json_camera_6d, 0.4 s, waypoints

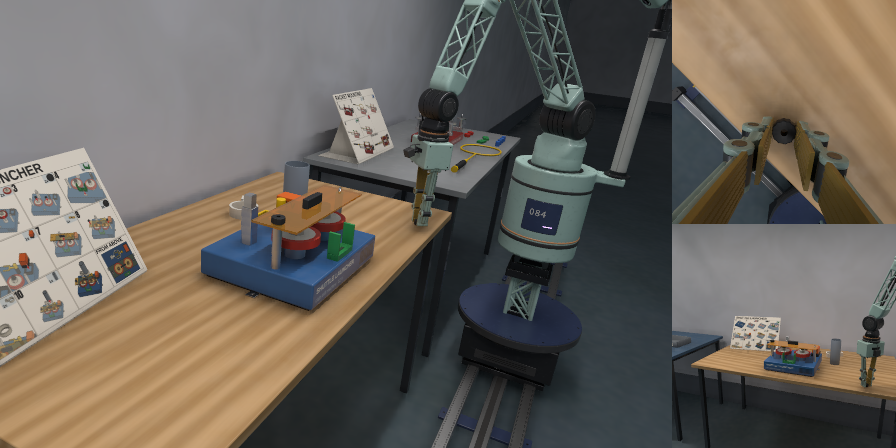R 259 -23 1632, -9 93 36, -24 -37 90, 28. Base. Camera 570, 9 -93 -36
{"arm": {"position": [0.259, -0.023, 1.632], "rotation": [-0.966, 0.003, -0.258, -0.240, -0.369, 0.898], "gripper": 0.028}, "base": [0.000, 0.000, 0.000]}

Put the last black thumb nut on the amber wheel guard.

{"arm": {"position": [0.178, -0.090, 1.520], "rotation": [-0.949, 0.028, -0.314, -0.301, -0.370, 0.879], "gripper": 0.000}, "base": [0.000, 0.000, 0.000]}
